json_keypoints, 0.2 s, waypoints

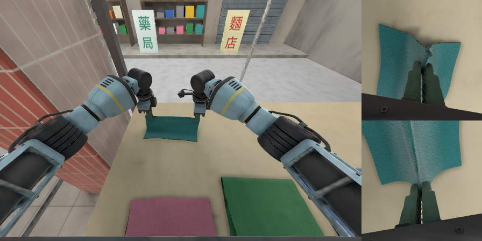R 639 -83 888, 6 0 -100, 100 -7 6, 4. L 656 156 887, 5 -1 -100, 100 -7 5, 4. Base. Head 0 45. Camera 194 0 1317, 71 0 -71, 0 -100 0
{"right": {"points": [631.1, -83.2, 1007.5, 626.7, -82.2, 886.9, 650.8, -83.9, 888.5]}, "left": {"points": [650.4, 157.6, 1006.6, 668.4, 155.5, 887.4, 644.1, 157.1, 886.2]}, "base": [0.0, 0.0, 0.000], "head": [-0.001, 0.785]}

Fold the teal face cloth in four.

{"right": {"points": [617.3, -83.4, 1039.0, 620.3, -83.5, 918.6, 640.2, -84.4, 920.7]}, "left": {"points": [633.6, 157.4, 1038.2, 654.7, 155.9, 919.7, 634.8, 156.7, 917.8]}, "base": [0.1, 0.0, 0.000], "head": [-0.003, 0.785]}
